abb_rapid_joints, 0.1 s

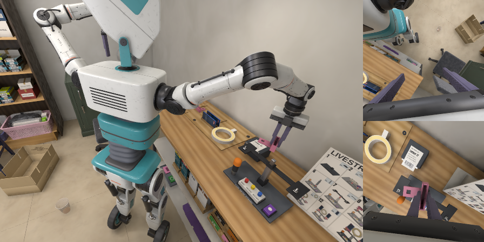R joints 21 129 -57 86 -48 68 -22, 209 -682 241, 0 0 -100, -28 -96 0, 19. L joints -11 134 45 100 -40 104 -141, 339 282 472, 0 0 -100, 0 100 0, 128. Torso joints 400. Base. Camera -493 -452 720, 78 27 -56, 37 -93 6
T_ROB_R: MoveAbsJ [20.5,128.9,-56.6,85.7,-48.3,68.2,-22.2], vmax, fine, tool0;
T_ROB_R: g_MoveTo 18.8;
T_ROB_L: MoveAbsJ [-10.8,134.4,45.0,99.9,-40.4,103.8,-141.1], vmax, fine, tool0;
T_ROB_L: g_MoveTo 128.0;
Set_torso [399.5];
Set_base [0.0,0.0,0.0];

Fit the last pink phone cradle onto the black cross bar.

T_ROB_R: MoveAbsJ [23.4,128.1,-58.8,83.5,-49.5,69.8,-31.1], vmax, fine, tool0;
T_ROB_R: g_MoveTo 10.3;
